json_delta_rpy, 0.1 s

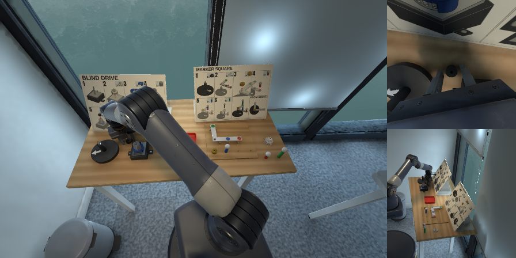R 553 353 17, 1 1 -100, 19 -98 0, 42. Head -14 52. Camera 14 137 719, 60 -15 -79, -24 -97 0

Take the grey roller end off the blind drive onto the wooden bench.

{"arm": {"position": {"x": -1.3, "y": -0.7, "z": 11.1}, "rotation": {"roll": -0.2, "pitch": -0.4, "yaw": -0.5}}}
